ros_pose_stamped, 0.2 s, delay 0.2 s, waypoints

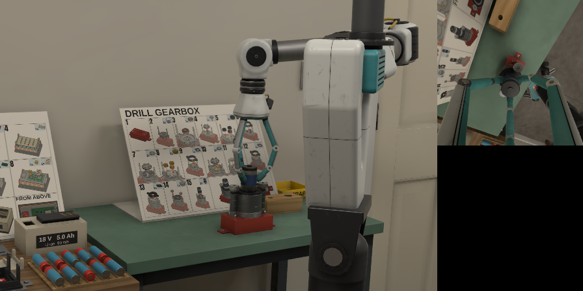R 278 -411 130, 0 0 -100, -71 70 0, 31, tips 0 -22 198, 20 11 198, -18 10 197. Base. Camera -153 1188 500, 30 -94 -18, -95 -31 4
pose: {position: {x: 0.2784, y: -0.4114, z: 0.1299}, orientation: {x: 0.384, y: -0.923, z: 0.000, w: 0.001}}
gripper: {position: 0.0310}
thumb: {thumb_x: 0.0000, thumb_y: -0.0218, thumb_z: 0.1978}
index: {index_x: 0.0201, index_y: 0.0109, index_z: 0.1983}
middle: {middle_x: -0.0185, middle_y: 0.0102, middle_z: 0.1973}
base: {forward: 0.0000, left: 0.0000, turn_left: 0.000}

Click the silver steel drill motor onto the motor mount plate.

pose: {position: {x: 0.2782, y: -0.4122, z: 0.1336}, orientation: {x: 0.384, y: -0.923, z: 0.004, w: 0.005}}
gripper: {position: 0.0160}
thumb: {thumb_x: 0.0000, thumb_y: 0.0027, thumb_z: 0.1899}
index: {index_x: -0.0135, index_y: -0.0075, index_z: 0.1844}
middle: {middle_x: 0.0138, middle_y: -0.0071, middle_z: 0.1845}
base: {forward: 0.0002, left: -0.0004, turn_left: 0.000}
